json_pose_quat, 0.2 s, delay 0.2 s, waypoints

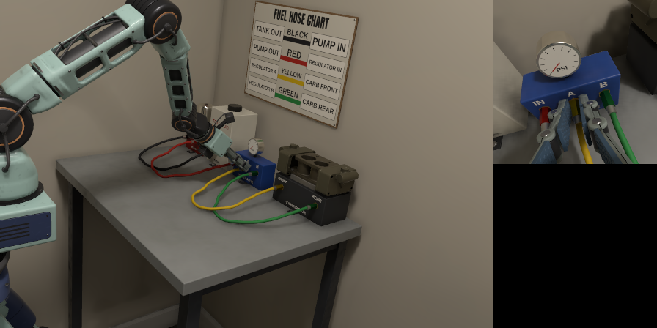R 736 115 65, 80 -1 -60, -2 -100 -1, 14. Base. Camera -187 -954 580, 62 71 -34, 77 -62 12
{"arm": {"position": [0.736, 0.115, 0.065], "rotation": [0.000, -0.896, 0.009, -0.445], "gripper": 0.014}, "base": [0.000, 0.000, 0.000]}

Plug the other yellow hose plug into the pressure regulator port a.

{"arm": {"position": [0.737, 0.115, 0.065], "rotation": [0.006, -0.895, 0.008, -0.445], "gripper": 0.025}}
